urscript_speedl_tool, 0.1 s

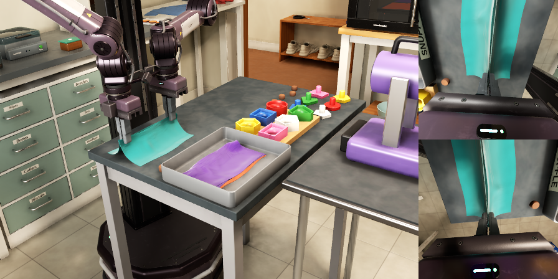R -248 510 1044, 1 100 0, 78 0 -63, 4. L -138 510 1179, 0 100 0, -78 0 63, 4. Base. Camera 570, -2 45 89, 100 5 0

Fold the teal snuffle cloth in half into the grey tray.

speedl(in_tool([0.000, 0.008, -0.084, 0.03, -0.02, -0.04]), a=5) # right
rq_move(241) # right
speedl(in_tool([0.001, 0.000, -0.084, 0.00, 0.00, 0.00]), a=5) # left
rq_move(241) # left
set_base([0.000, 0.000, 0.00])
